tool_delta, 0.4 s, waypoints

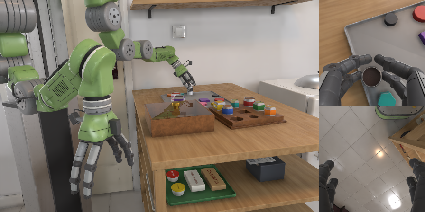R -138 299 520, 0 100 0, 49 0 87, 126, tips 18 -74 147, 18 74 147, -18 74 147, -18 -74 147. L 191 316 1573, 56 82 -14, -24 0 -97, 3, tips 18 11 142, 18 -8 141, -18 -24 146, -18 24 146. Base. Camera 1226, -1 27 96, 100 4 0

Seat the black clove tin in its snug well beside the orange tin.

R500499500499500501500 L543527469501500500526t500511505i500485506m500502500r500498501 B500500500
